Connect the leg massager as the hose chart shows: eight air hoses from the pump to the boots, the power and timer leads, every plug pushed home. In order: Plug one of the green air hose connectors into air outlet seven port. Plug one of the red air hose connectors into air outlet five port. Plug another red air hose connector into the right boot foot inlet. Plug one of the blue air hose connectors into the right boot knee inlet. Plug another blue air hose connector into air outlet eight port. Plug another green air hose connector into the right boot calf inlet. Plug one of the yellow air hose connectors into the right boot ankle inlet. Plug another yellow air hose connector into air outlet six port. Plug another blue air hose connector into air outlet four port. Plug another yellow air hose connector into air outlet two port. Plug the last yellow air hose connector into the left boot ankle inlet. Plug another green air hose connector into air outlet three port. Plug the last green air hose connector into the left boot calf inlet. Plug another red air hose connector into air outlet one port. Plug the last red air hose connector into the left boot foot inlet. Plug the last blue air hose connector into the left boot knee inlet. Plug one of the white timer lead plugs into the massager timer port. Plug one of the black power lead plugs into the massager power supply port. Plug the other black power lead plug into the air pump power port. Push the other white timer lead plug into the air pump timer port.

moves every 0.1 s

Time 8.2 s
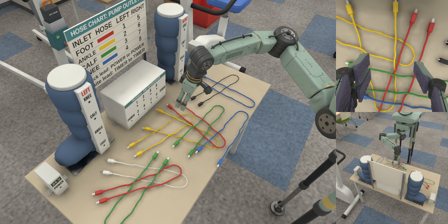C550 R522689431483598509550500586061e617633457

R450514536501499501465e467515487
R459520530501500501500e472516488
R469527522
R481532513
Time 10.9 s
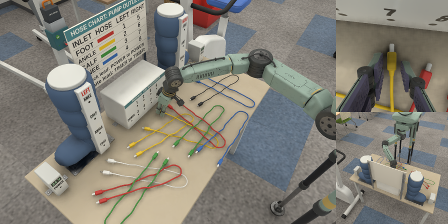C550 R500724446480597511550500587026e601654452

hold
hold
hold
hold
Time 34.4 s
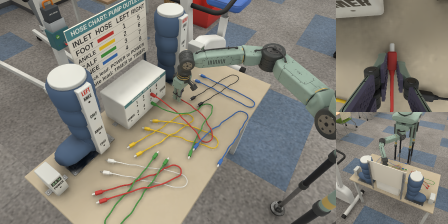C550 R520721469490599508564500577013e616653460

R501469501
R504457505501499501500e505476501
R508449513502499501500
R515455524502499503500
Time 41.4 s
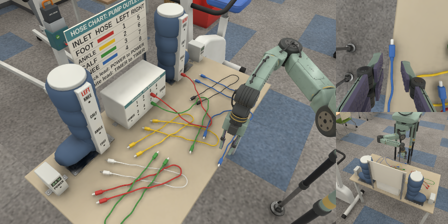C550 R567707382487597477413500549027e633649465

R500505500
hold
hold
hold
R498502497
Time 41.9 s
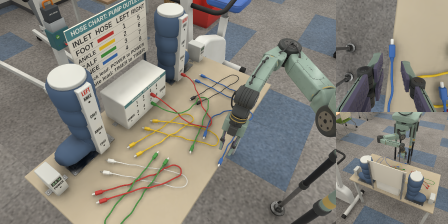C550 R567708382487597478413500549027e633650465

R496504494
R496510494500501499500
R498516497
R499522499
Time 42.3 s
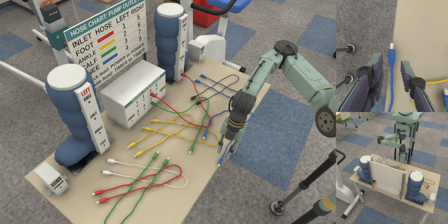C550 R565713380488597478413501549027e629652464

R500526499
R500524500e500509501
R500519500
R500512500
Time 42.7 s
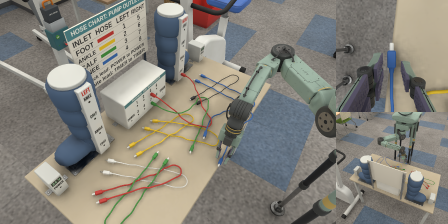C550 R565722380488597478413501549027e629656464

R500506500
hold
hold
hold
R500500500500500500479
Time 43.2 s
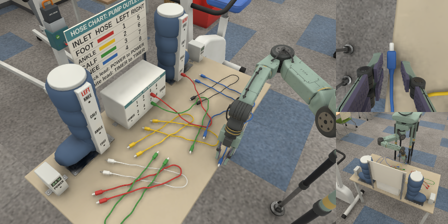C550 R565723380488597478413500549027e629657464

hold
hold
hold
hold
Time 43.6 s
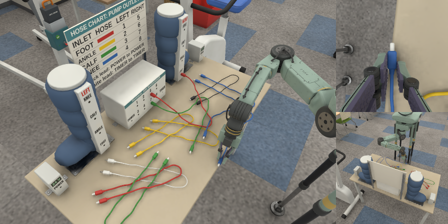C550 R565723380488597478413500549013e629657464

hold
hold
hold
R500498500
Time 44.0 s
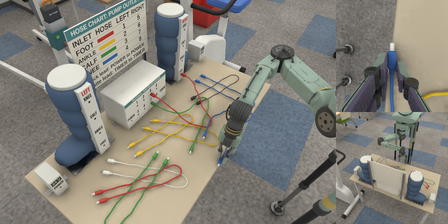C550 R565723380488597478413500549013e629657464

R500495500
R500484500
R500469501
R499453506500502500500e508475502
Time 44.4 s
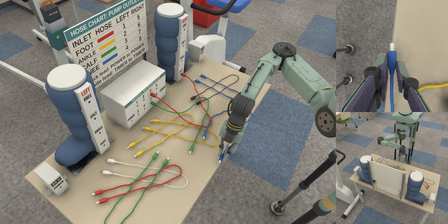C550 R565714380487597478413500550013e629654465

R498442514500506500500e514470502
R495441525499511500500e523473503
R492445539499516500500e530477503
R490456549499520500500e534483503
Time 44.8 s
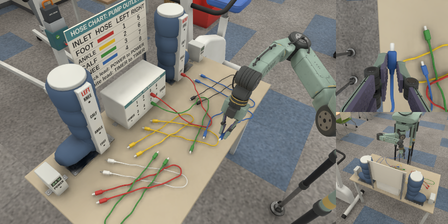C550 R563690393483596480424500565013e638643466

R489466555500523500500e533486502
R489472558500524500500e530487500
R489475559500525500500e527487499
R488476559500525500500e521487498
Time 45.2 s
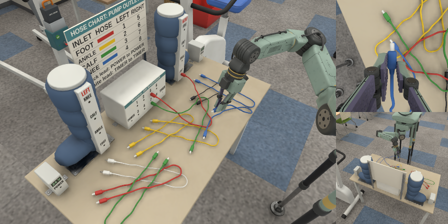C550 R559678417477596486451501587013e651637466

R488476559501525501500e517486497
R488476559501525501500e512484496
R488475559501525501500e507483495
R488476558500525501500e502483495
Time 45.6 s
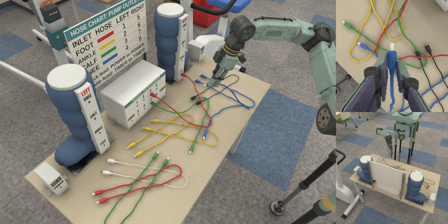C550 R554668442473596495485501599013e656631464

R489476558501524501500
R489476559501525500500
R488475559501525500500
R487476557501524501500
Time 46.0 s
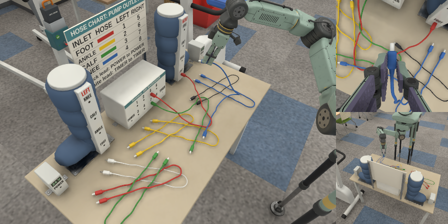C550 R549657467472596505520501598013e653625462

R487476557502524501500e478494497
R487477556501524501500
R486480551501522501500
R483483546502518500500
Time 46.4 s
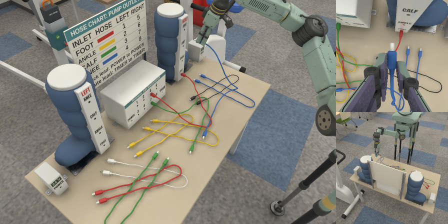C550 R544648490475596513551502586013e643622461

R478488539502512500500
R478494527502507500500
R484498516
R491499507
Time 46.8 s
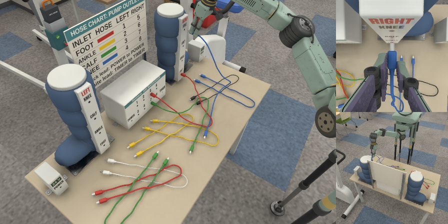C550 R537645500476596517559500581013e629621457

R496500503
hold
hold
hold
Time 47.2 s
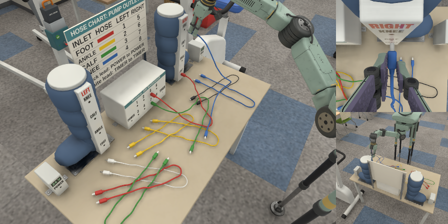C550 R536645501476596518559500581013e628621457

hold
R498501500
R495501502499499500500
R493500504
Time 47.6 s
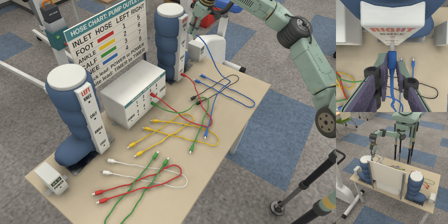C550 R535646501476596516558501581013e626621457

R491500506e488498494
R489500507
R490499507
R491500506501500501500
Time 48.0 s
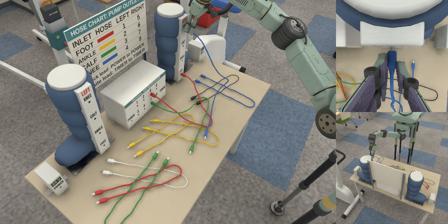C550 R532645503477596515558501582013e620621454

R492500505
R493501505
hold
hold
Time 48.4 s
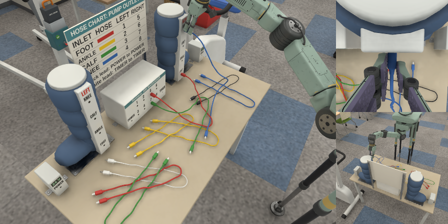C550 R531645504477596516558500582013e617621453

R498501501
R499501500
R500501500
R501500499
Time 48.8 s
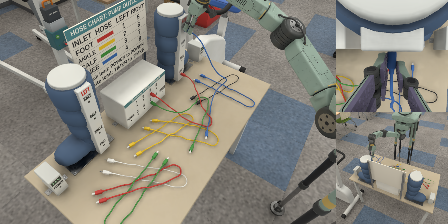C550 R531645504476596517558500582013e619621454

R501500499
hold
R501500499
hold
R501500499500500500514
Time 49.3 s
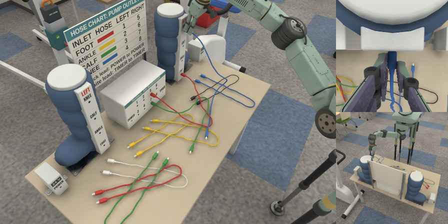C550 R531646504475595517558500581013e620621454

hold
hold
hold
hold
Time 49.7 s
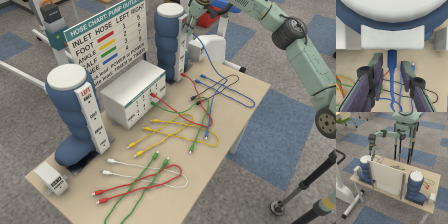C550 R531646504475595517558500581027e620621454

R502496498
R505491496
R510483491500499499500
R515479485500496499500
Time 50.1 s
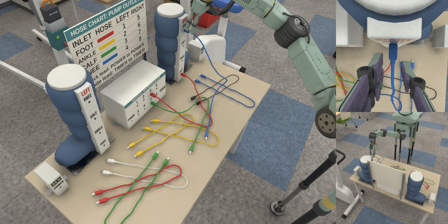C550 R534641501476596517557500582027e622619454

R516486478500490500500e525492505
R515501471499484500500e530500510
R512517463499476499500e532510513
R511528457499470499500e530518515
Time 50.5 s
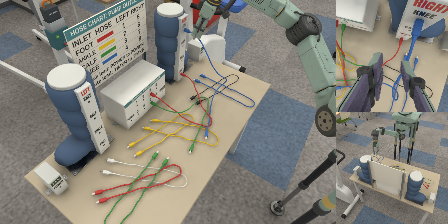C550 R540643488473596510533499594027e635619458

R510534453499467499500e525525515
R511536450498465498500e521527513
R511537450499465498500e515526511
R510536450499465498500e511527509
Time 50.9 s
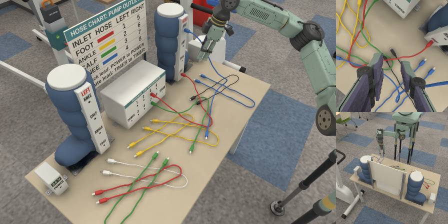C550 R544657467473596497484499599027e644629463

R510536450499465498500e506526507
R510536451499466498500
R510536450499465499500
R509536449500465499500e494526504
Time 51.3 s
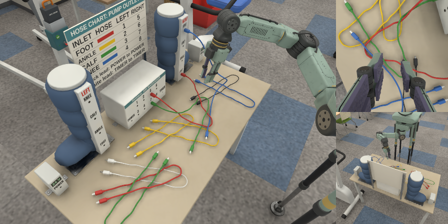C550 R548672446480597485438500579027e646641466

R509536450500465499500e490522502
R509536451500466499500
R509535452500467499500
R508534457500471499500
